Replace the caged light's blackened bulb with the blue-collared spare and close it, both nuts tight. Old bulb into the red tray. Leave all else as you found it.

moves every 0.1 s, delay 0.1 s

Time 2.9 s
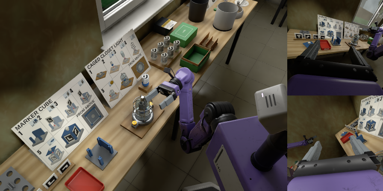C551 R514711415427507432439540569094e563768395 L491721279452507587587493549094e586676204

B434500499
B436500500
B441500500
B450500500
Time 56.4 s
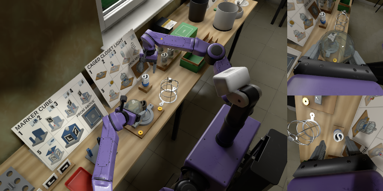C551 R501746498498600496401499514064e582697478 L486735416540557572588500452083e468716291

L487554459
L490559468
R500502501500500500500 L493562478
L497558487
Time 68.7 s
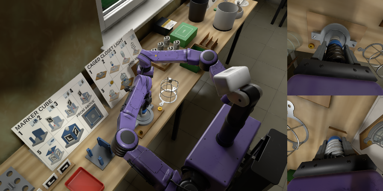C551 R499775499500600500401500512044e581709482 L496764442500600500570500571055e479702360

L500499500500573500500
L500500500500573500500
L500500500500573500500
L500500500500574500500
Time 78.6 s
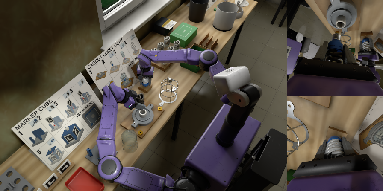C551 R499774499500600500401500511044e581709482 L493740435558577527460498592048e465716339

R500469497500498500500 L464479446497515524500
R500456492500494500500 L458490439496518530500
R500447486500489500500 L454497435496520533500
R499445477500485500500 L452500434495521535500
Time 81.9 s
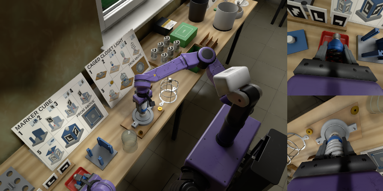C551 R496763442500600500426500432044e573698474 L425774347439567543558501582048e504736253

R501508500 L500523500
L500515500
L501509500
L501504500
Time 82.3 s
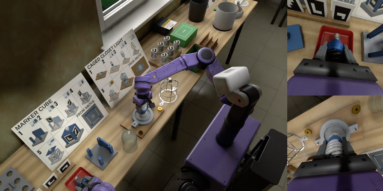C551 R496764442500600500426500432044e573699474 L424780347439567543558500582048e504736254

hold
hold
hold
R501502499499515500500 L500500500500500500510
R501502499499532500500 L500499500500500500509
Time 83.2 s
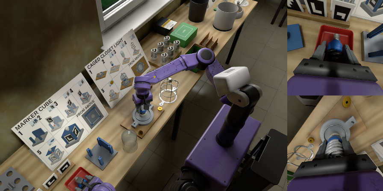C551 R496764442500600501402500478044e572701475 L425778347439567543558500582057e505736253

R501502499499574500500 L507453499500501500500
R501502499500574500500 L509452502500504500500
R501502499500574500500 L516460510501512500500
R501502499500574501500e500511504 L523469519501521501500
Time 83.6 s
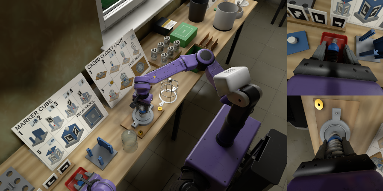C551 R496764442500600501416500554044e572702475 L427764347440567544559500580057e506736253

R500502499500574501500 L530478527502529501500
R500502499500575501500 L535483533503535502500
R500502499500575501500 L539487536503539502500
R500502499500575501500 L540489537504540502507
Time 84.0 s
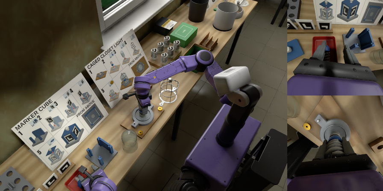C551 R496764442501600500480500598044e572705476 L436757355455565561581500559057e506737253

R500502499500574501500 L541489537504541501500
R500502500500574500500 L542489536504541501510
R500502500501574500500 L543489535504541500500
R500502500501574500500 L543490534504540500510
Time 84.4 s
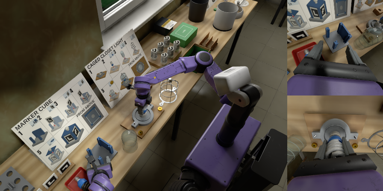C551 R496765442501600500557500582044e572708477 L449753366485562577598500519074e501735255

R500502500501574500500e499514502 L542490533504540499500
R500502500501575500500 L541492532504539499507
R500502500501575500500 L538496530503535499500
R500502500501575500500 L534502529503530500503
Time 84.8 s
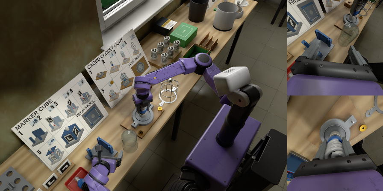C551 R496765442500600499599500517044e572712478 L463750376519560578597499477091e490727261

R500502500501574500500 L529511527502522500500
R501502500500573500500 L523518524502516500500
R501502500500568499500 L516520519
R501502500500559500511 L511518513
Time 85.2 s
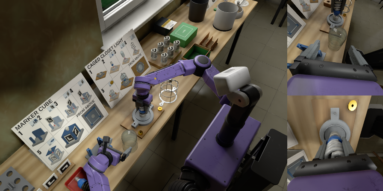C551 R496765442500600500581500441044e571716478 L472754385538558572588500453094e482720268

R501502500500541500500 L506512508
hold
L501502502500500500500
L501500500
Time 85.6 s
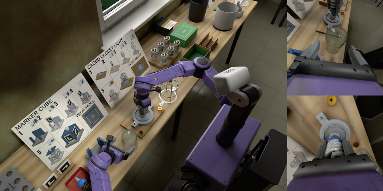C551 R495765442500600500549500413044e571718478 L474757387539557572587500452094e481719269

hold
R500500501500498500500
R500499500500485500500
R500499500500469500500 L500500500
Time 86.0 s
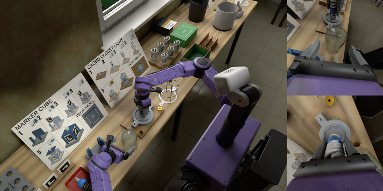C551 R496765442500600500548500413055e571718478 L474757387540558572587500451094e481719269

R500499500501451500500
R500499500501439500500
R500499500501432500500
R500500500500429499500
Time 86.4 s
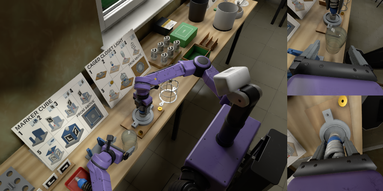C551 R496765442500600500585500447055e572714478 L474757387540558572587500451094e481719269

R501500500500428499500
R500500500500428500500
R500500500500428500500
R500499500500428500500
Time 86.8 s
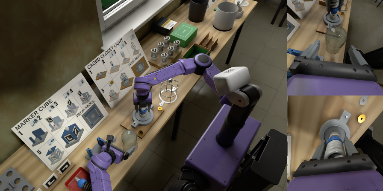C551 R496765442500600500597500523055e572710477 L474757387540558572587500451094e481719269

R500499500500428500500e501493499
R501500500500428500500
R501500500500428500500
R500500500500428500500
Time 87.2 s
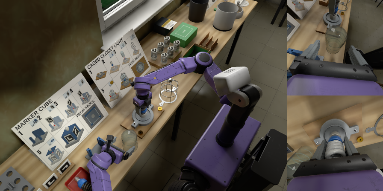C551 R496765442500600500553500585055e572708477 L474757387540558572587500451094e481719269

R500500500500428500500
R500500500500427500500
R500500500500427500500
R500499501500428500500
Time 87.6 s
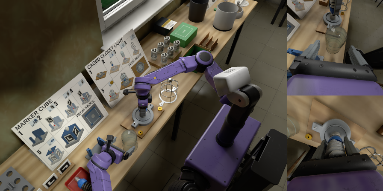C551 R496765442500600500477500597055e572705476 L474757387540558572587500451094e481719269

R500500500500428500500
R500499501500428500500
R500500500500428500500
R500500500500428500500
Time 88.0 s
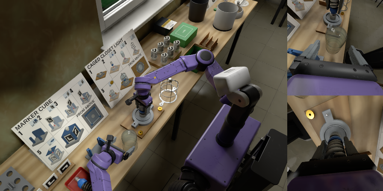C551 R496765442500600500415500553055e573702475 L474757387540558572587500451094e481719269

R500500500500428500500
R500500500500427500500
R500500500500427499500
R500499500501429500500
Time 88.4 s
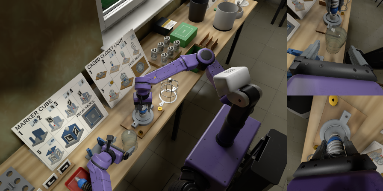C551 R496765442500600500405500468055e573700475 L474757387540558572587500451094e481719269

R500500500501434500500
R500500500500443500500e500499500
R500500500500461499500
hold
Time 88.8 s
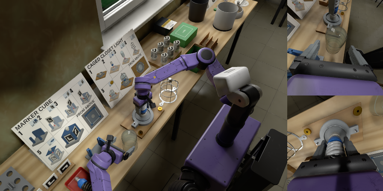C551 R496765442500600500440500420055e573699474 L474757387540558572587500451094e481719269

R500500500500492500500
hold
hold
hold
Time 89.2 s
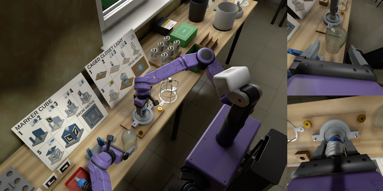C551 R496765442500600500450500413055e573699474 L474757387540558572587500451094e481719269

R501500500500500500494
hold
R500500500500500500494
R500500500500500500494
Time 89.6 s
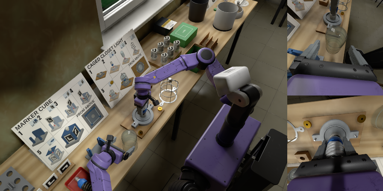C551 R496765442500600500450500413047e573699475 L474757387540558572587500451094e481719269

R500500500500500500494
R500500500500500500494
hold
R500500500500500500494
R500500500500508500500
R500500500500523500500
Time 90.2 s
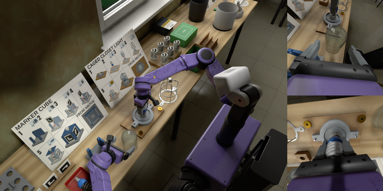C551 R496765442500600500449500414044e573699474 L474757387540558572587500451094e481719269

R500500500500540500500
R500500500500555500500
R501500500500564500500
R501500501500569500500
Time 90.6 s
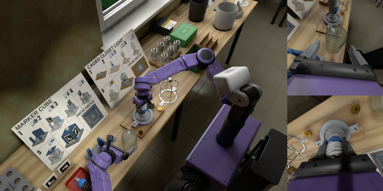C551 R496765442500600500414500449044e572700475 L474757387540558572587500451094e481719269

R501500501500571500500
R501500500500571500500
R501500500500572500500e500509503
R501500500500572500500
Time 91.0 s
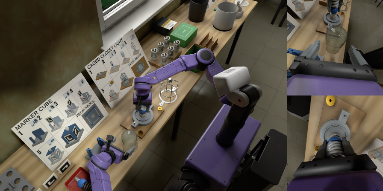C551 R496765442500600500403500523044e572702475 L474758387540557572587500452094e481719269

R502500500500572500500
R502500500500572500500
R502500500500572500500
R502500500500572500500
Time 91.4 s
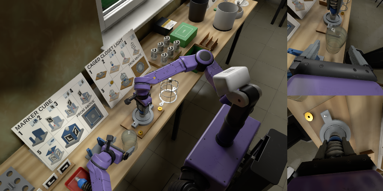C551 R495765442500600500456500590044e572704476 L474758387540557572587500452094e481719269

R502500499500571500500
R502500499500571500500
R502500499500571500500 L501500501
R502500499500572500500 L502502503
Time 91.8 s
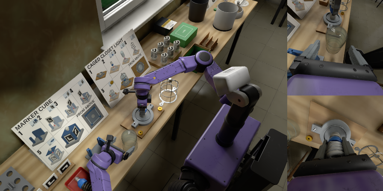C551 R495766442500600500522500598044e572706476 L474758388540558572587500451094e481719269

R502500499500572500500e500512503 L505505507
R502500499500572500500 L508509512
R501500499500572500500 L510513517
R501500498500572500500 L512517521
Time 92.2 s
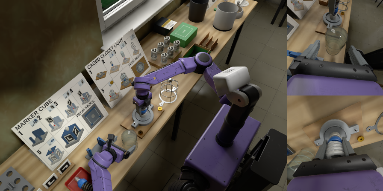C551 R496766442500600500584500554044e572710477 L475760391540558571587500451094e479717272

R501500498500571500500 L513518523
R501500498500571500500 L514520524
R501500499500568500500 L513517522
R501500499500562500500 L510514517
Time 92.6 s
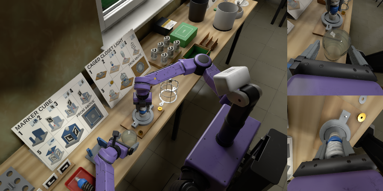C551 R496766442500600500598500480044e572713478 L479766398540558571587500451094e474715279

R500500499500549500500 L507509511
R500500499500532500500 L504505506
hold
hold
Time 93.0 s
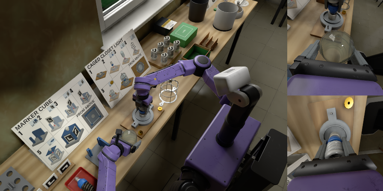C551 R496766442500600500582500443044e571715478 L481768401540558571587500451094e472714282

hold
hold
R501500500500502500515 L500500500500500500494
hold
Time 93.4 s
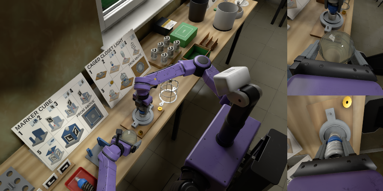C551 R496766442500600500582500442056e571715478 L481768401540558572587500451088e472714282

L500499500500500500494
R500500500
L500499500500500500494
hold
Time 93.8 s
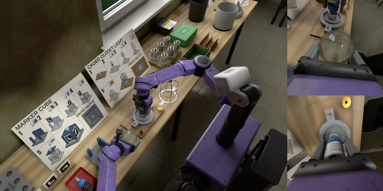C551 R496766442500600500581500441059e572715478 L481768401540558571587500451083e472714282

R500498500 L500499499500500500494
R500491500
R500480500
R500462499
R501447500500499500500
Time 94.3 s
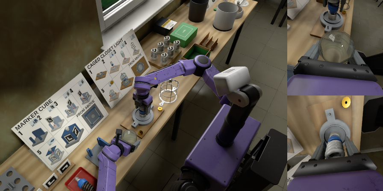C551 R496761442500600500581500441059e572713478 L481768401540558571587500451083e472714282

R504440502502495500500
R508443507504489499500 L500498500
R515457515508478499500 L500492500
R521471524512468498500 L500483501
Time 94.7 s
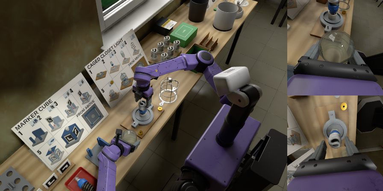C551 R497745443500600502584501446059e573701476 L481768401540558571587500451083e472714282

R526483530515459498500 L501467502
R529489533516454497500 L502453504
R529492534517452498500 L504442511
R529493534517451499500 L507438519
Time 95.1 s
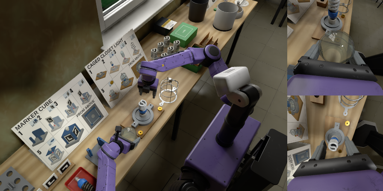C551 R505739452498598517599505487059e583694478 L481758402540558572588500452083e473711281

R528493534517450501500e552499516 L511437529
R528493533517450504500 L514440536
R527492532516451507500 L517447544
R526492531515451510500 L519454549
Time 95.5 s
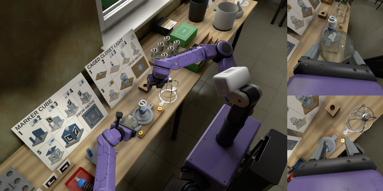C551 R514737464479593530588504547059e601695483 L485737412540558571587500451083e471701290

R525492529513451511500 L521465556
R525492528512451513503 L523473561501500500500
R525492527510451514500 L524482565
R526492526508451515500 L524490564
